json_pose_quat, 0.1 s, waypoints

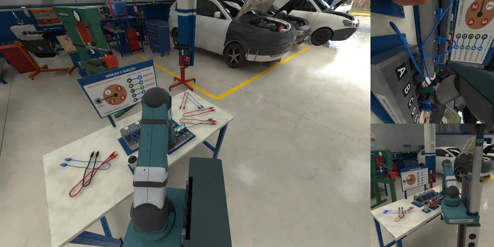R 71 -548 880, -48 -59 -65, 72 -69 9, 5, tips 14 33 124, 15 61 125, 7 45 62. Base. Head -85 45. Camera -53 92 1628, 6 -71 -71, -100 -9 0
{"arm": {"position": [0.071, -0.548, 0.880], "rotation": [0.202, 0.842, 0.341, -0.366], "gripper": 0.005, "thumb": [0.014, 0.033, 0.124], "index": [0.015, 0.061, 0.125], "middle": [0.007, 0.045, 0.062]}, "base": [0.000, 0.000, 0.000], "head": [-1.483, 0.783]}

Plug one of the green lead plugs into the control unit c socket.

{"arm": {"position": [0.071, -0.547, 0.879], "rotation": [0.198, 0.848, 0.338, -0.358], "gripper": 0.000, "thumb": [0.016, 0.046, 0.120], "index": [0.017, 0.048, 0.121]}, "head": [-1.485, 0.783]}
